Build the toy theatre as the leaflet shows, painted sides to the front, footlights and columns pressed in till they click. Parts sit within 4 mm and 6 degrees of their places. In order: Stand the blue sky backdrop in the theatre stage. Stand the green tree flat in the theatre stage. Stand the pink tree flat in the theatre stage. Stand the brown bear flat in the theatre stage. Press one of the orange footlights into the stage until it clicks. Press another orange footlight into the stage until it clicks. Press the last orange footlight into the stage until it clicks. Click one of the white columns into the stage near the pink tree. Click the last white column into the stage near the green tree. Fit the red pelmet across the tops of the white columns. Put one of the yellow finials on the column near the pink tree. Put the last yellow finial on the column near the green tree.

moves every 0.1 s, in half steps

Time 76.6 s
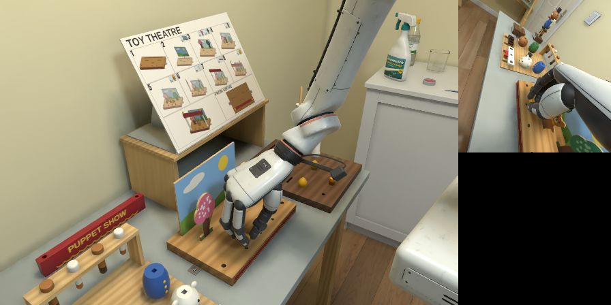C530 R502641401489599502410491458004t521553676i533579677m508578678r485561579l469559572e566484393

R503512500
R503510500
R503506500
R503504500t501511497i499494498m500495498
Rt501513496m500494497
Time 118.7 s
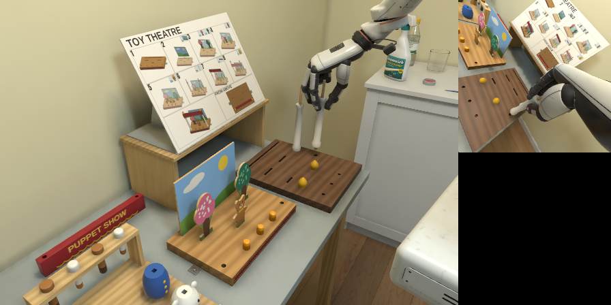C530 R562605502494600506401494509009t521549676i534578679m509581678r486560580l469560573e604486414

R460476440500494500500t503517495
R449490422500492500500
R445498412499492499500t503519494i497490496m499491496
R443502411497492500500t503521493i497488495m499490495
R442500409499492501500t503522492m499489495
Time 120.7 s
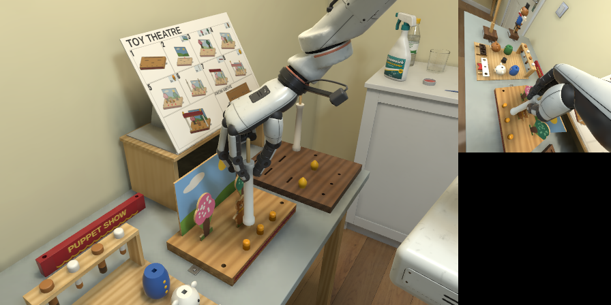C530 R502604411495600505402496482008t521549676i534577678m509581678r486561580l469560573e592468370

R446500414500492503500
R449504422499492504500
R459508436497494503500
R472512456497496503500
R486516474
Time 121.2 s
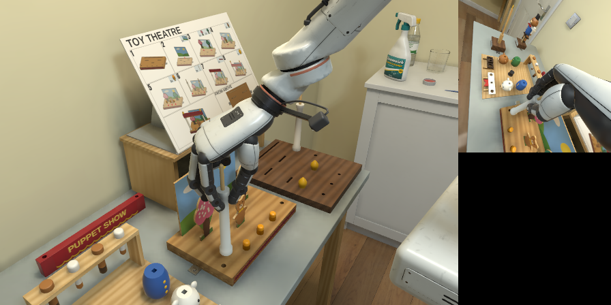C530 R489606390495600505403496476008t521549676i534577678m509581678r486561580l469560573e587469368

R495512490
R500504500
Rt502515496i498491497m500493497r499501499l500500499
hold
R501500501
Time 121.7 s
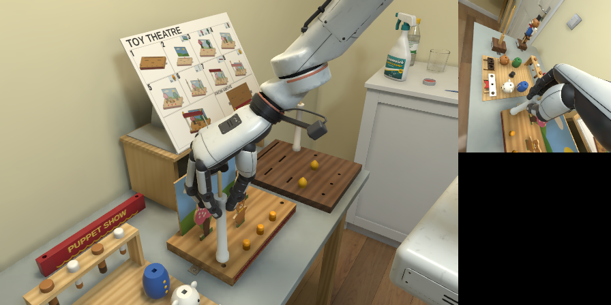C530 R487609388494600505403495475009t521549676i535577678m509581678r485561579l468560572e585469369

Ri497492497l501500500
hold
hold
hold
hold
R503498503
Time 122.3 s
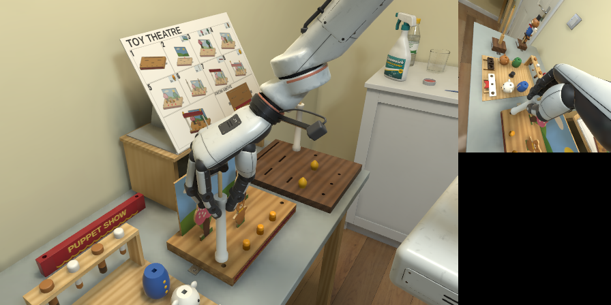C530 R487609388494600505403495475009t521549676i534577678m509581678r485561579l469560572e585469369

hold
hold
hold
R506498500
R506500500
R506500500
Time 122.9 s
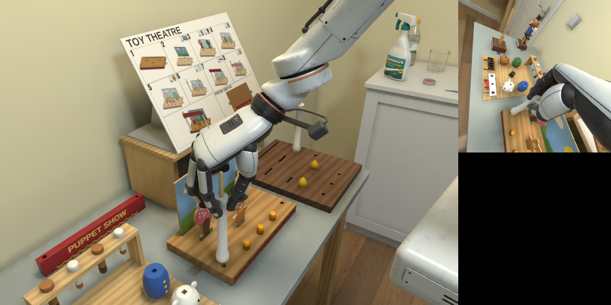C530 R488609388494600505403495475009t521549676i534577678m509581678r485561579l469560572e585469369

R507500498
R506502500
R504506501
R501508501
R503508500
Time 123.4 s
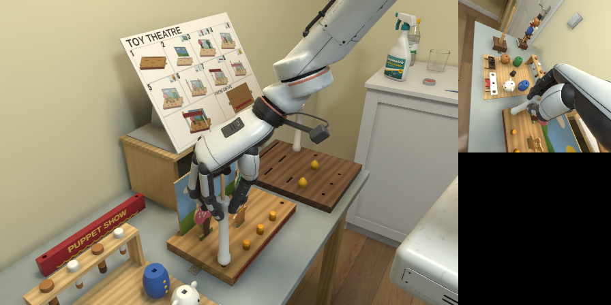C530 R488611388494600505403495475009t521549676i534577678m509581678r485561579l469560572e584470369

R503508500
R503508500
Rt502518494i498491496m499492496
R503510500t503520493i498490496m499491496
Rt503523493i498489496m499490496
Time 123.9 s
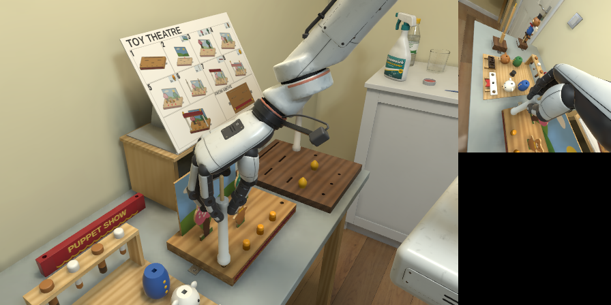C530 R488611388493600505403495475008t521550676i534577678m508581677r485561579l469560572e584470369

Rt503522493
Rt503521493i497488496
Rm500489495
R504506501
R504494501
R503482500
R501482501t503518494i497490496m500490495
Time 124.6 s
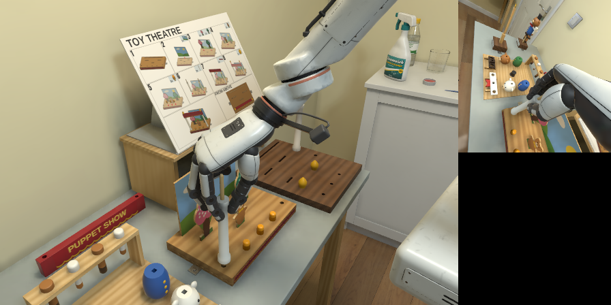C530 R489611388494600505403495475007t521550676i534577678m508581678r485561579l469560572e585469369

Rt502514496i497491497m500492497
hold
hold
R501498499
R500500497
hold
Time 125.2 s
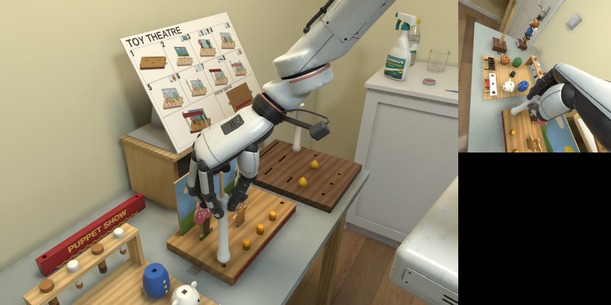C530 R488609388494600505403495475008t521549676i534577679m508581678r485561579l469560572e585469369

R499500499
R500502500
R503506500
R503508500
R503508500
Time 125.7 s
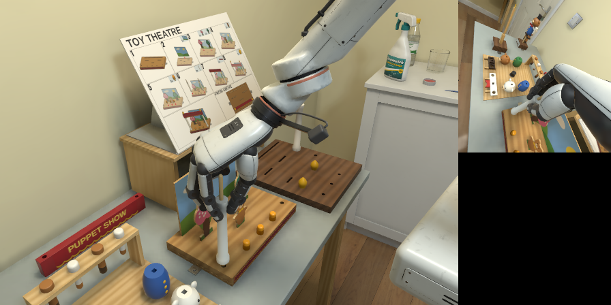C530 R488611388494600505403495475008t521549676i534577679m508581678r485561579l469560572e584470369

R503508500
R503508500
R503510500t502517495i498490496m500491496
Rt503519494i497489496m500490496
Rt503522493i497488495m500489495
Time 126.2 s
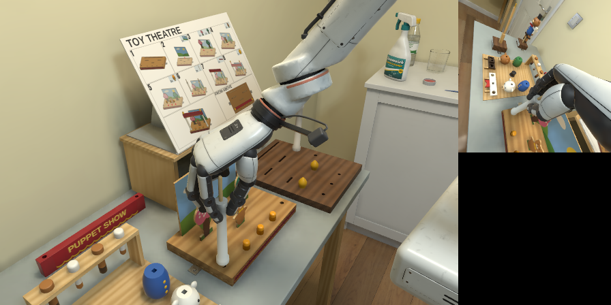C530 R488611387493600505403495475008t521550676i534577678m509581678r485561579l469560572e583470369

hold
hold
R504496501
R504484501
R501484501t503519494i497490496m499491496
Rt502515495i498492497m500492496
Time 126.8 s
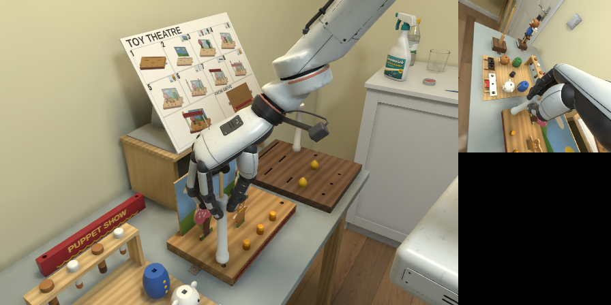C530 R488609388494600505403495475008t521550676i534577678m508581678r485561579l469560572e585469369

R503500500
hold
hold
hold
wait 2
R501500501499500499500
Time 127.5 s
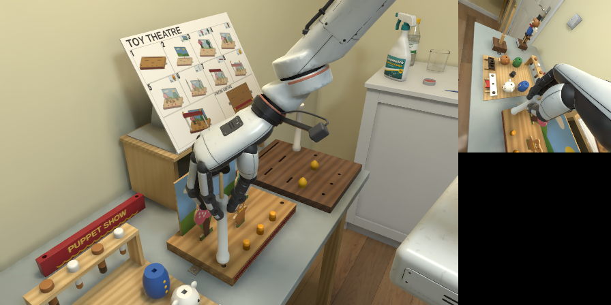C530 R488610388494600504403495475008t521549676i535577678m509581678r485561579l469560572e585469369

hold
R504504501
R504506501
R503508500
R501506501
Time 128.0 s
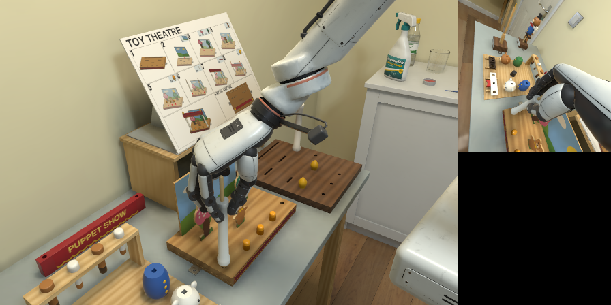C530 R488611388494600504403496475008t521549676i535577678m509581678r485561579l469560572e584470369

R503508500
R503508500
R503506500
hold
hold
hold
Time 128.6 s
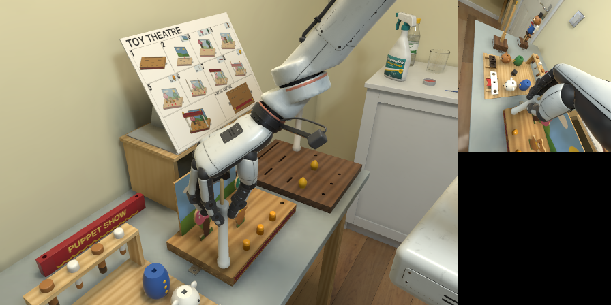C530 R488613388494600504403496475008t521549676i535577678m509581677r485561579l469560572e582470370

R500506500t503519494i497490496m499490496
R499514501t504520494i496489496
R497516503
R500514503i497489496
R503516503t504523492i497487495m499488494
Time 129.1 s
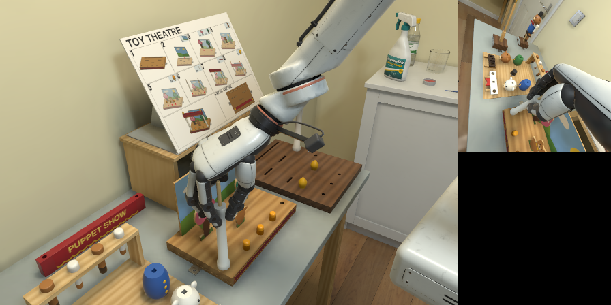C530 R487615388494600504403495475008t521550676i534577678m509581678r485561579l469560572e580471371

R504516501t503526491i497486495
Rt503529489i496485494m499487494
hold
R501514501i496486494
hold
R501512501
R501504501
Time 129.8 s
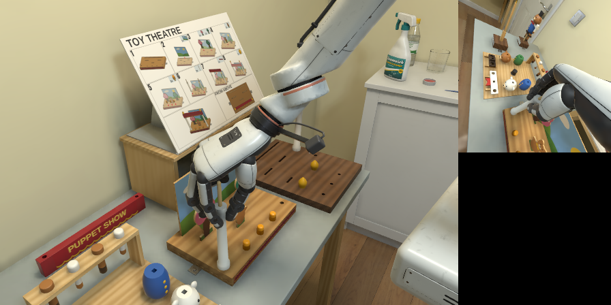C530 R488615388494600504403495475006t521550676i534576678m508581677r485561579l469560572e580471371

R501496501
R501494501
R501494501t503525491i497487495m500488495
Rt503527490m500487494
Rt504528490i496486494m500486494
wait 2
Rt502515495i498493497m500493497
Rt500500499i501500500m500500499l500500501
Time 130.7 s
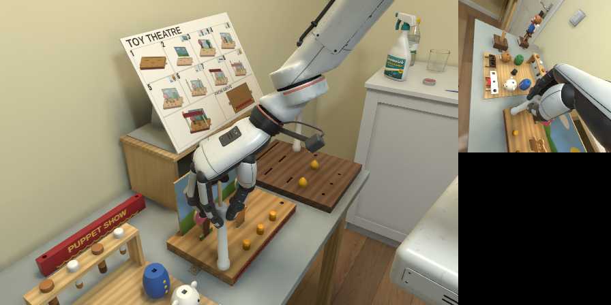C530 R488615388494600504403496475007t521550676i534576678m508581678r485561579l469560572e580471371

Rt500499500i500501500m500501500l500500501
Rt500499500i500502500m500502500l501500500
Rt500499500i500502500m500502500l501500500
Rt500499500i500502500m500503500
Rt500492500i499511499m500508500r500498505l501497503
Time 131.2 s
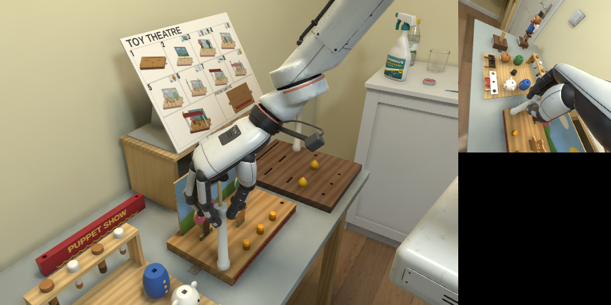C530 R487614388494600504403495475014t521546676i535579678m508584678r485561579l468560572e580471371

Rt500487500i499519500m501511501l500498503
Ri499514500m501509500r500497510l500498506
Rt500497500r500499506l501499504
Rr500500505l502497505
Rt501503500r500500503l502498504
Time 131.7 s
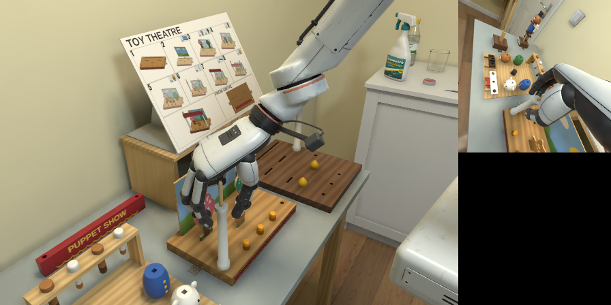C530 R487615388494600504403495475038t521536676i534596678m509595678r485558589l469556579e580471371

R501494501r500500503l501498504
R501486501t500501500r500500503l501500503
R500470506r500499502
R499454507r500499502l500501502
R501442514
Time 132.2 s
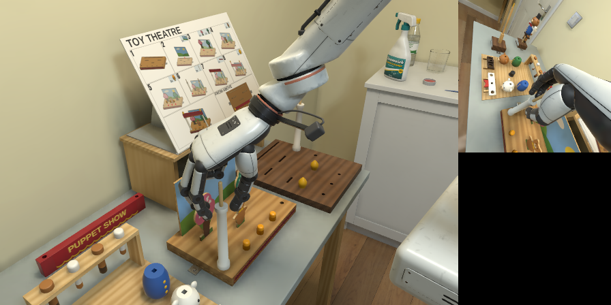C530 R487610389494600504403495475036t521538676i534596678m509595678r486558593l470555583e584470369

R508440524
R523450540
R537466558500502500500
R551482575499504499500
R560494586500504497500
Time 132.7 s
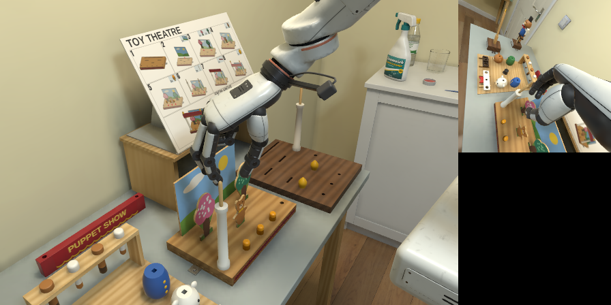C530 R494597402494600504403495477036t521538676i534596678m509595678r486557594l469555585e594467368

R563500592501504499500
R564502593501504499500
R563502595500504497500
R560502597500504497500
R557502600501504499500
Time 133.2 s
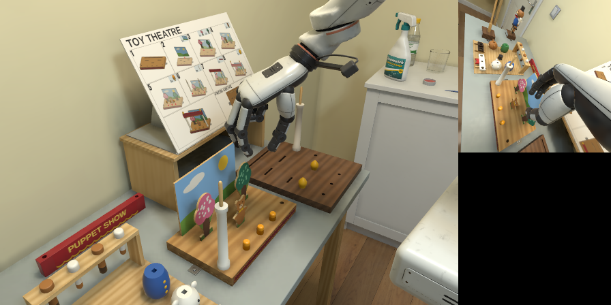C530 R511597427493600504402494480036t521538676i534596678m509595678r486557594l469555585e595468374

R553502599501504499500
R552502601501504499500
R553502602501504499500
R550500599501504499500
R549500601501506499500
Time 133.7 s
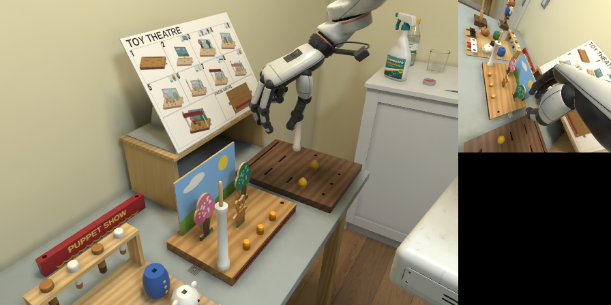C530 R525597454493600504402493484036t521538676i534596678m509595678r486557594l469555585e594472388

R549500601
R548500600501504499500
R545500603
R542500603501504499500
R539500606503506500500
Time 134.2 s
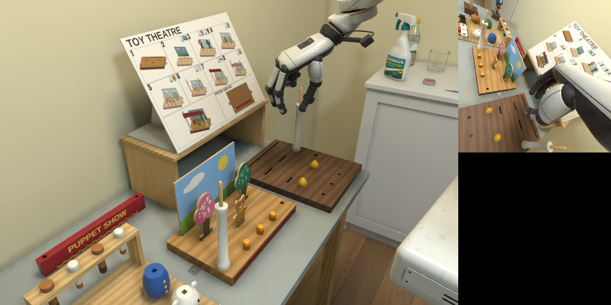C530 R537598482493600503401494487036t521538676i534596678m509595678r486557594l469555585e596480405

R537498606
R535500604503504500500
R535500602501504499500
R533508589501504499500
R526520567503504500500
